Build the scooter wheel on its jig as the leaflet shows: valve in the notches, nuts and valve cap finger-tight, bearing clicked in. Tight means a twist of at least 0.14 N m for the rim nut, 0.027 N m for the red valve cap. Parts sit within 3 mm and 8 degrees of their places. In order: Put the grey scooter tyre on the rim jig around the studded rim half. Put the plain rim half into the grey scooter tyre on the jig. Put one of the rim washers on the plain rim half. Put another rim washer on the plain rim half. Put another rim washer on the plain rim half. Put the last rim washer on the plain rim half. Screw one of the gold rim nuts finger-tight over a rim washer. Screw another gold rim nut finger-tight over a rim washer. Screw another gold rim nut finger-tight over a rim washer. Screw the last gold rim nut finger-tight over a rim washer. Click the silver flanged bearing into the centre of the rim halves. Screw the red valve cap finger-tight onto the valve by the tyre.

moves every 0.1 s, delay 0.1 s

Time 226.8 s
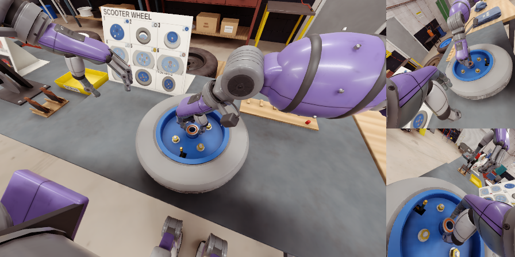C555 R501583308507600500406506534020t515522624i515570625m506544564r490542558e589525274 L448554321500600500407500464060t515491624i521415625m504416625r488415622e378530263 E519555

hold
Rt499505500i501494499
Rt501502500i500498500
Rt501500500i499501500
Rt501499499i499501500
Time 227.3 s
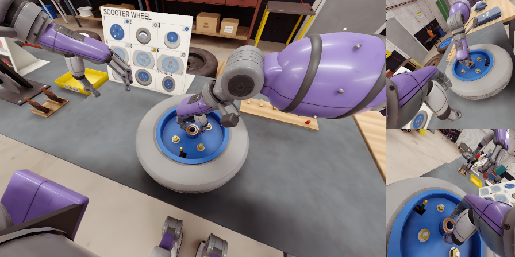C555 R501583308507600500406506534021t514521624i515570625m506544564r490542558e589525274 L448554321500600500407500464060t515491624i521415625m504416625r488415622e378530263 E519555

Rt501498500i500502500
Rt500497500i500502500
Rt500496500i500504500
Rt500499500
Ri500503500m500500502r500500501
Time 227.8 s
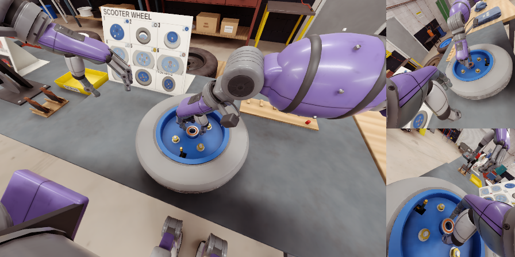C555 R501583308507600500406507534026t515518624i514574625m506544564r490542558e589525274 L448554321500600500407500464060t515491624i521415625m504416625r488415622e378530263 E519555

Rm500499505r500499504
Rt500499500m500500506r500499505
R500497500500500502500t500499500i501500500m500500506r500499505
R500493500500500504500m500500505r500499504
R501492500500500505500r500499503
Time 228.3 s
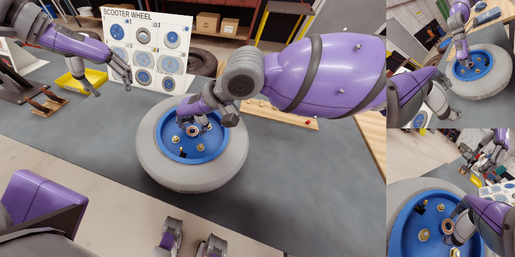C555 R501582308506600500406506534028t515517624i515577625m506544571r490541563e590525273 L448554321500600500407500464060t515491624i521415625m504416625r488415622e378530263 E519555

R501493501500500504500
R501496501r500500501
R500498501500500501500
hold
R500500500
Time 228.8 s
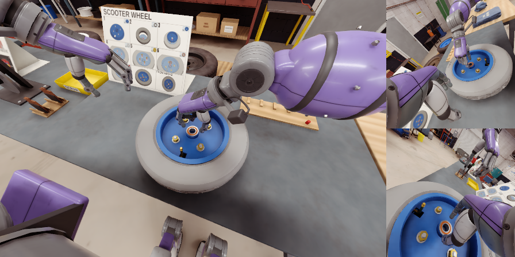C555 R501580308500600500406500534028t515517624i515577625m506544574r490540566e592526272 L448554321500600500407500464060t515491624i521415625m504416625r488415622e378530263 E519555

Rt500503500i500497500
R500501499501500502500t500508500i500492500
R501501499501500503500t500512500i500488500
R501501500t500511500i500488500
R500501500500500501500t500508500i500494500
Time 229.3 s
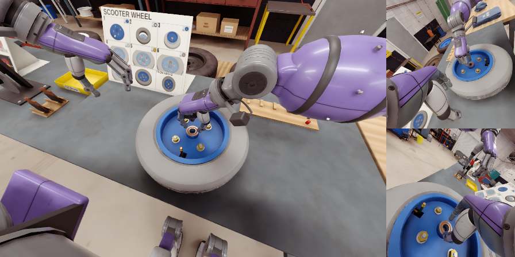C555 R501580308497600501406497534014t515526624i515568626m506544574r490540566e593527271 L448554321500600500407500464060t515491624i521415625m504416625r488415622e378530263 E519555

Rt500503500i500496500
Rt500498500
Rt501507498i502489497m500500499r500500499
Rt500501500i500499500m500500501r500500501
R500501500t501506499i501494498m500500499r499500500
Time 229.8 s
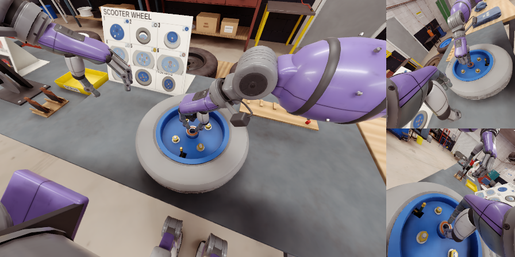C555 R501580308497600501406497534002t515533623i517557624m506544573r490540565e593527271 L448554321500600500407500464060t515491624i521415625m504416625r488415622e378530263 E519555

R500503500t501512496i501490496m500500497r500500498
R500505500t499499501i499503501m500500501r500500501
R500505500m500500502r500500501
R500505500t499493502m500500502
R500507500t499494501
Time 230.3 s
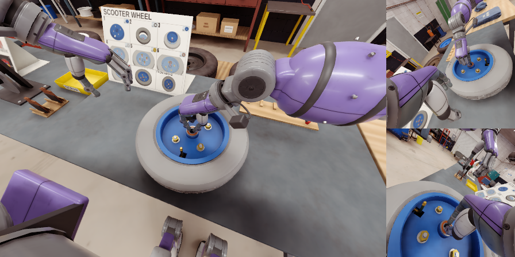C555 R501581308497600501406496534000t515537623i516558625m506544574r490540566e593528271 L448554321500600500407500464060t515491624i521415625m504416625r488415622e378530263 E519555

R501509500t499493502i499504501
R501511500t499493502i499505501
Rt499492502i499506501
Rt499491502i499506501
R501506500t499490503i499506501
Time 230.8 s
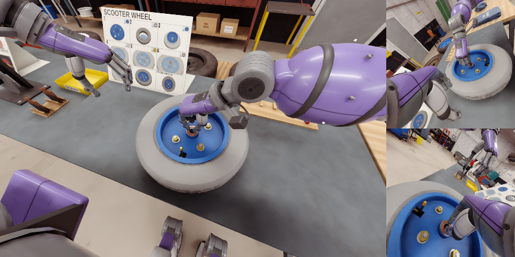C555 R501582309496600502406496534000t516537623i516559625m506544574r490540566e593529271 L448554321500600500407500464060t515491624i521415625m504416625r488415622e378530263 E519555

R501502500t499489503i499506501
R501498500t499488503i499506501
R502493500i500501500
R501487500t499493501i500498500
R500484500t500503499e501488499
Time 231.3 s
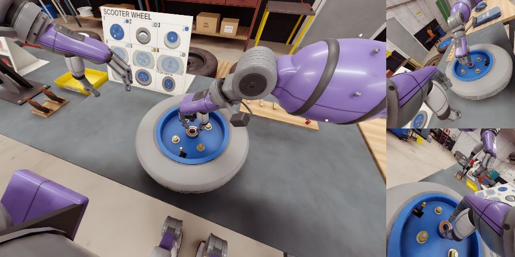C555 R501579308497600501406497534013t514526626i515564626m506544574r490540566e593528271 L448554321500600500407500464060t515491624i521415625m504416625r488415622e378530263 E519555

R500490500t500506499i500498500
R500497500t500506499
hold
hold
R500488500t501499500i500502500
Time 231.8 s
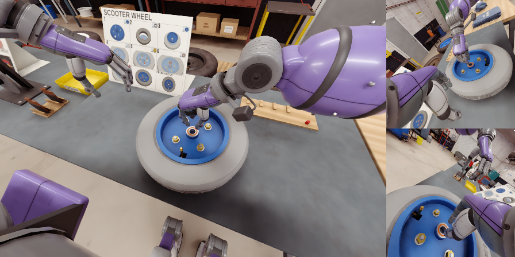C555 R501576308497600501406497534007t514531625i515562626m506544574r490540566e593525271 L448554321500600500407500464060t515491624i521415625m504416625r488415622e378530263 E519555

R503478500t501498500i500503500
R519480503500503500500
R537488507500507500500
R548495509500509500500
R550499509499509499500e526499472
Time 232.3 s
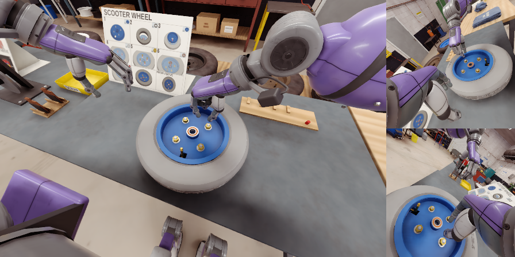C555 R512569310497600502408496540010t515529625i515564626m506544574r490540566e599522266 L448554321500600500407500464060t515491624i521415625m504416625r488415622e378530263 E519555

R551500509499509499500e524498471
R552500510500509499500
R551501510500509499500
R552502509499509499500
R552504509500509500500
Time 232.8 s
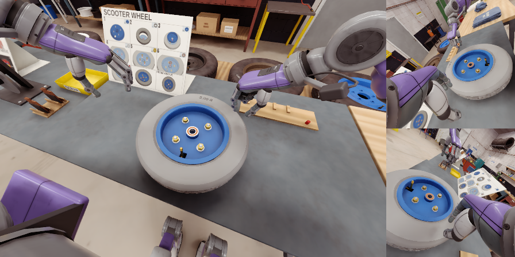C555 R540568315498600501417498555010t515529625i515565626m506544574r490540566e611523250 L448554321500600500407500464060t515491624i521415625m504416625r488415622e378530263 E519555

R550507509500509500500e511502478
R550509509499509499500
R551510510499509499500
R549511509500508499500
R550511509500509499500
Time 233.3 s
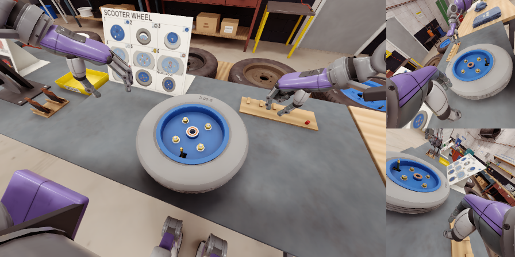C555 R567573320498600501427498568010t515529625i515565626m506544574r490540566e617526239 L448554321500600500407500464060t515491624i521415625m504416625r488415622e378530263 E519555

R551511509500509499500
R550511510500509499500
R550510510500509499500e501502498
R550511509500509499500e500502501
R549511509500509499500e499504503
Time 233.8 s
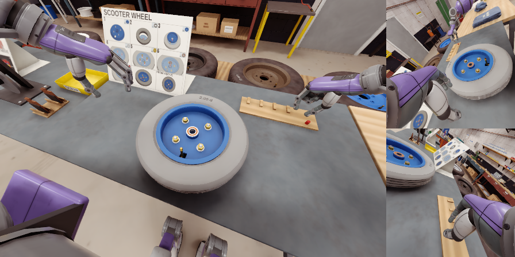C555 R595579325499600501439499580010t515529625i515565626m506544574r490540566e618529234 L448554321500600500407500464060t515491624i521415625m504416625r488415622e378530263 E519555

R546513508500508500500e498505506
R533521506500506500500
R521527504500504499500
R508521502
R502510500500501499500
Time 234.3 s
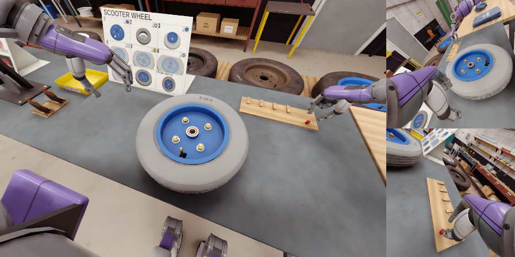C555 R613589328499600500449500586010t515529625i515565626m506544574r490540566e617533237 L448554321500600500407500464060t515491624i521415625m504416625r488415622e378530263 E519555

hold
R500501500
hold
hold
R500506499
R500512499
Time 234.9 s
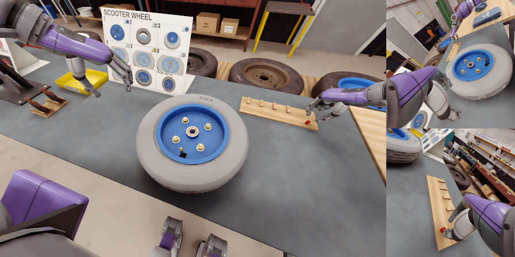C555 R614591329500600500449500586010t515529625i515565626m506544574r490540566e617534237 L448554321500600500407500464060t515491624i521415625m504416625r488415622e378530263 E519555

R500513500
R500512500
R500509500
R499506500
hold
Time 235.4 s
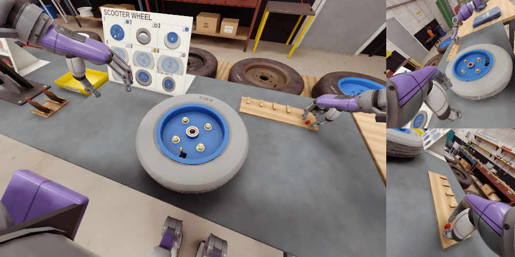C555 R614597328500600500449500586010t515529625i515565626m506544574r490540566e617537237 L448554321500600500407500464060t515491624i521415625m504416625r488415622e378530263 E519555

R500501500
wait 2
Rt500505500i500496500
Rt500507500i501494500
Rt500507500i501494500
Rt500506500i501493500
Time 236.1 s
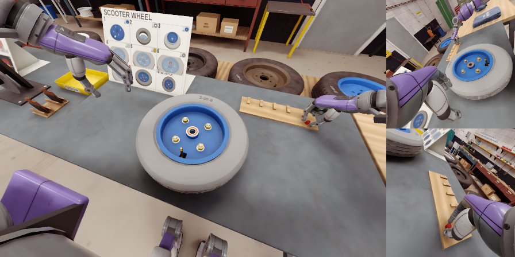C555 R614597328500600500449500586005t515533625i516562626m506544574r490540566e617538237 L448554321500600500407500464060t515491624i521415625m504416625r488415622e378530263 E519555

Rt500502499i500497499
Rt500506497i500493497m500500499r500500499
Rt501511496i501490496m500500497r500500497
Rt501513496i502489496
R500499500m500500497r500500497
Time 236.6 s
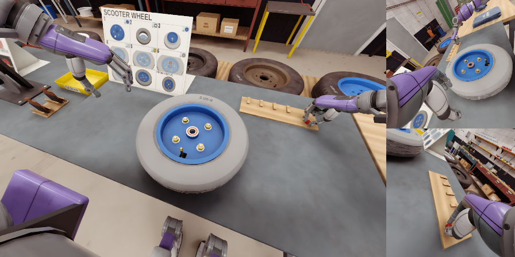C555 R614597328500600500449500586000t515535624i516558625m506544573r490540565e617538237 L448554321500600500407500464060t515491624i521415625m504416625r488415622e378530263 E519555

R500494500m500500497r500500497
R500487500m500500497
R498477499500499500500m500500497r500500497
R494469498500497500500e503484497
R479471493500491500500m500500497r500501497
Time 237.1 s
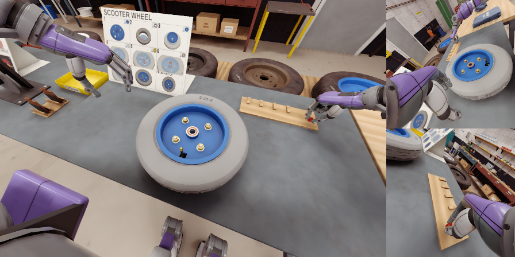C555 R613592328500600500449500586000t515536624i516558625m507544568r490540561e617535237 L448554321500600500407500464060t515491624i521415625m504416625r488415622e378530263 E519555

R462477488499485500500
R453484485499482500500
R450487484500480501500t502511496m500500497r500501498
R449488483500480501500
R449488483499479501500e499493503
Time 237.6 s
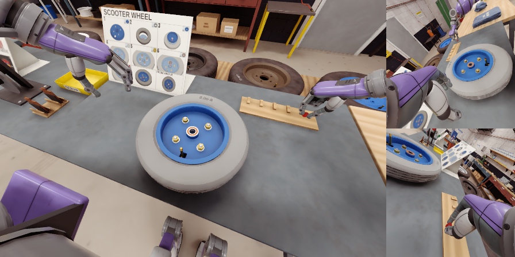C555 R594580322500600500428500569000t515536624i516558625m507544565r490541557e618531234 L448554321500600500407500464060t515491624i521415625m504416625r488415622e378530263 E519555

R449488483499479501500e497494509
R448487483500479500500e496497511
R450488484500480500500e495497513
R448488484500480501500e493496517
R449488484499480501500e490496522
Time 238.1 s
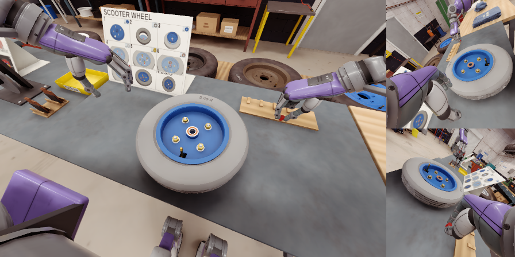C555 R566573313501600501407500537000t515537624i516558625m507544563r490542556e617528239 L448554321500600500407500464060t515491624i521415625m504416625r488415622e378530263 E519555

R448489483499480501500e489496523
R449493483500480500500
R449495483500479500500
R448497483500479501500
R447499483499479501500e475498533
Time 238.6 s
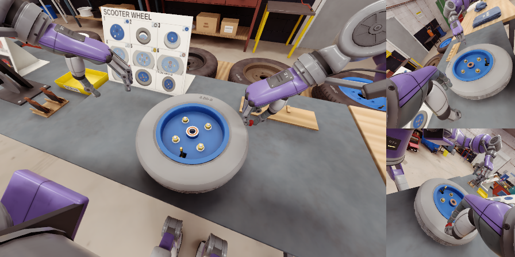C555 R538568304500600500400500499000t515537624i516558625m507544563r490542556e610526252 L448554321500600500407500464060t515491624i521415625m504416625r488415622e378530263 E519555

R449500483499480500500
R448500483500479500500
R447501483500479501500
R448500483500480501500
R455505485500482500500e463501526
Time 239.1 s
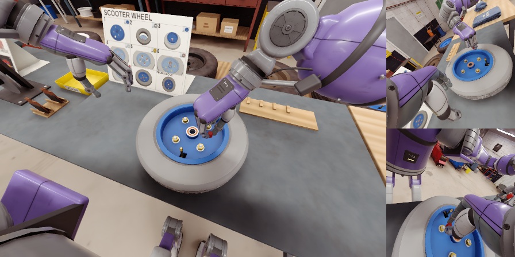C555 R510568294500600500408500460000t515537624i516558625m507544563r490542556e593527271 L448554321500600500407500464060t515491624i521415625m504416625r488415622e378530263 E519555

R461510487500485500500e466502521
R477509492500491501500
R492506498
R500503500
R501501500
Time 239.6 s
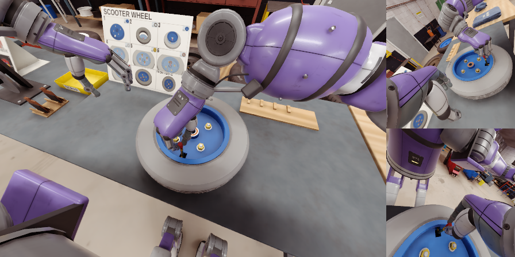C555 R494571289500600500419500441000t515537624i516558625m507544563r490542556e579528280 L448554321500600500407500464060t515491624i521415625m504416625r488415622e378530263 E519555

hold
hold
R501501500
R501503500
R500504500501500499500
R500503500
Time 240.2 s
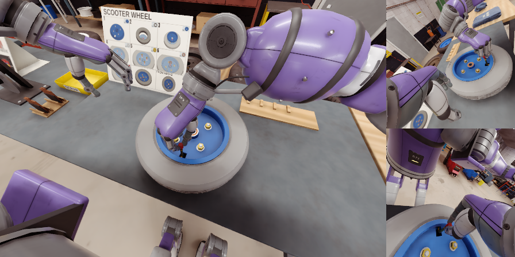C555 R494572289499600500419499441000t515537624i516558625m507544563r490542556e580529279 L448554321500600500407500464060t515491624i521415625m504416625r488415622e378530263 E519555

R500503500
R501505500
R501506500
R500506500500503500500
R500504500500520500500
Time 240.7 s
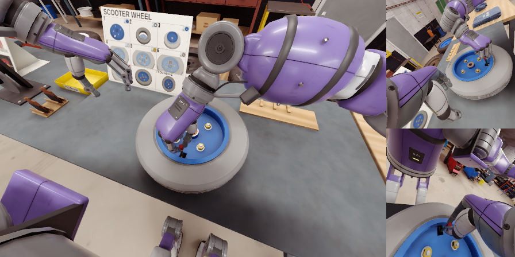C555 R494574289500600501419500441000t515537624i516558625m507544563r490542556e579530279 L448554321500600500407500464060t515491624i521415625m504416625r488415622e378530263 E519555

R500501500500537500500e526487486
R501500499500544500500
R501501500500545500500t503511497m500501499r500501499
R500501500500544501500
R500501499500541501500e507487494
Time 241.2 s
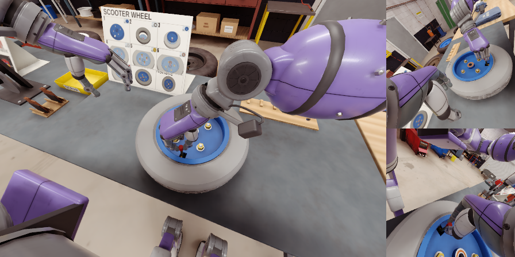C555 R494575289501600500400501499000t515537624i516558625m507544563r490542556e589522274 L448553321500600500407500464060t515491624i521415625m504416625r488415622e378530263 E519555

R500500499500530501500e501503499
R500500499500514501500
hold
hold
Rt502510497
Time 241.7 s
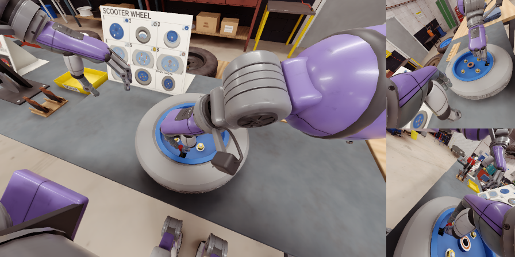C555 R494574289500600500409500541000t516537624i516558625m507545562r490543555e591520272 L448553320500600500407500464060t515491624i521415625m504416625r488415622e378530263 E519555

Rt501505499i501495499
Rt500499500i500501500
hold
Rt501498500i500502500
Rt501498500i500502500
Rt500497500i499503500
Rt500497500m500500501r500500501
Rt499497500m500500502r500498505
Rm500499507r500497506
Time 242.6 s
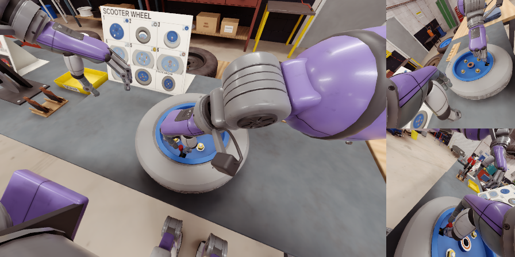C555 R494575288500600500409500541007t516532624i515563626m507545563r490543556e591520272 L448553320500600500407500464060t515491624i521415625m504416625r488415622e378530263 E519555

Rm500497507r500497507
R502500495m500499507r500499506
R504500487m499501504
R508500495m499501504
R512500514
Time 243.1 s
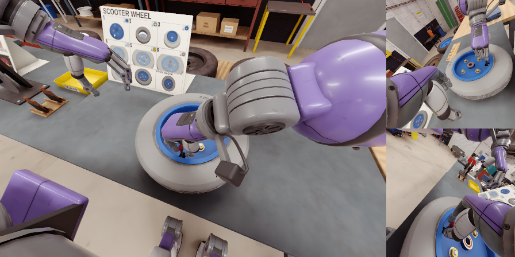C555 R495575285500600500409500541008t515531624i515564626m506544572r490540565e592520271 L448553320500600500407500464060t515491624i521415625m504416625r488415622e378530263 E519555

R504500523m500500502
R490501521i500495499
R480500503e482496513
R481500483i500499500r500500501
R495500476501500500500
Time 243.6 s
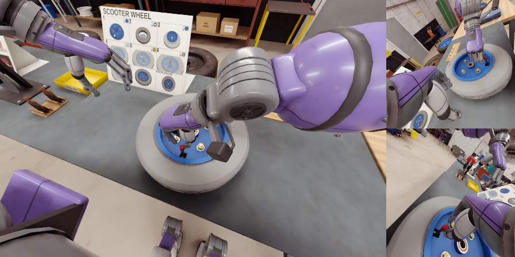C555 R492575291500600500409500541010t512528625i516563626m506544574r490540565e589521273 L448554321500600500407500464060t515491624i521415625m504416625r488415622e378530263 E519555

R511500479t506504500
R519499497
R518500517
R505500524
R490501520
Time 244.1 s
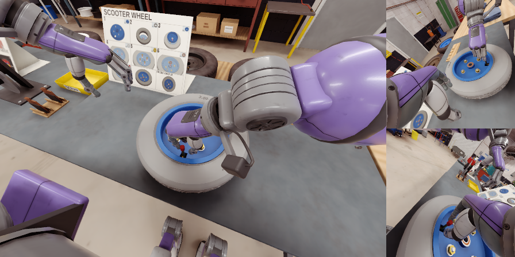C555 R497575290500600501409500541009t515530625i515566626m506544574r490540566e593521270 L448554321500600500407500464060t515491624i521415625m504416625r488415622e378530263 E519555

R480500503
R481500483e486495510
R495500476
R511500478t506504499
R520500497t504504499
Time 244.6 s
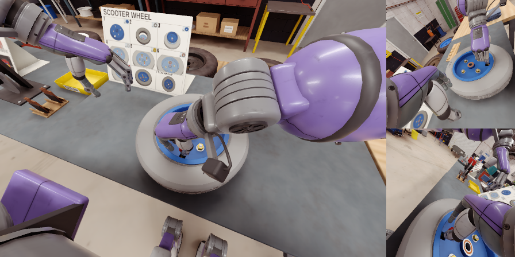C555 R492576286500600501409500541010t514529625i516563626m506544574r490540566e588520274 L448554321500600500407500464060t515491624i521415625m504416625r488415622e378530263 E519555

R518500517t501501500
R505500524
R489500521t499500500
R480500503t499500500
R482500483
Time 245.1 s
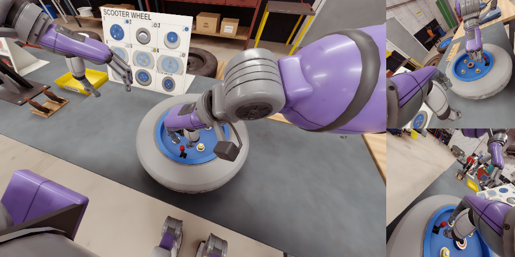C555 R493576293500600500409500541008t515531625i516563626m506544574r490540566e591521272 L448554321500600500407500464060t515491624i521415625m504416625r488415622e378530263 E519555

R496500476e497497501
R511500478t507504500e512496491
R519499496t506504499
R518499517t502501500
R505501524t500500499
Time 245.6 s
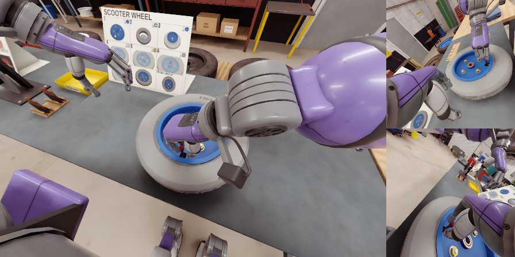C555 R496575287500600501409500541009t516531624i516565626m506544574r490540566e592520271 L448554321500600500407500464060t515491624i521415625m504416625r488415622e378530263 E519555

R490501521t499500500
R480500503t499500500
R481500483
R495500476
R511500478t507504500e512498491
